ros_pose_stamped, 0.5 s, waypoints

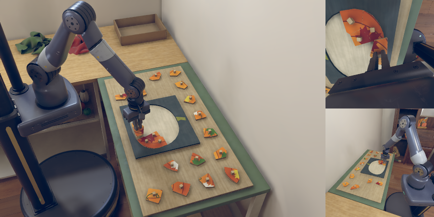R 331 -341 881, 0 0 -100, -100 -8 0, 11. Base. Camera -106 -1264 1915, 39 63 -67, 85 -53 0
pose: {position: {x: 0.3306, y: -0.3411, z: 0.8805}, orientation: {x: -0.735, y: 0.678, z: 0.001, w: 0.001}}
gripper: {position: 0.0109}
base: {forward: 0.0000, left: 0.0000, turn_left: 0.000}

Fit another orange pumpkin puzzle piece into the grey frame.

pose: {position: {x: 0.3366, y: -0.3250, z: 0.8589}, orientation: {x: -0.750, y: 0.661, z: 0.001, w: 0.001}}
gripper: {position: 0.0000}
base: {forward: -0.0001, left: 0.0000, turn_left: 0.000}
